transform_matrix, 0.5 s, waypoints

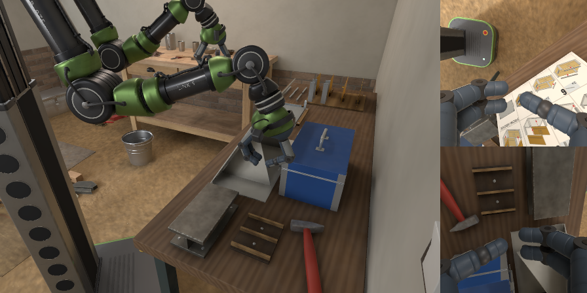R 535 -396 192, -10 10 -99, -73 67 14, 13, tips 0 -15 129, 12 14 131, -12 14 130. L 525 64 312, -9 0 -100, 99 6 -9, 12, tips 0 15 129, 12 -14 131, -12 -14 131. Base. Camera 302 -892 551, 22 84 -50, 97 -26 -2
right matrix: -0.680 -0.725 -0.103 0.535 -0.733 0.674 0.096 -0.396 0.000 0.141 -0.990 0.192; gripper: 0.013; thumb: 0.000 -0.015 0.129; index: 0.012 0.014 0.131; middle: -0.012 0.014 0.130
left matrix: -0.063 0.994 -0.086 0.525 0.998 0.064 0.001 0.064 0.007 -0.086 -0.996 0.312; gripper: 0.012; thumb: 0.000 0.015 0.129; index: 0.012 -0.014 0.131; middle: -0.012 -0.014 0.131
base: 0.000 0.000 0.000

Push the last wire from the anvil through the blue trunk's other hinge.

done
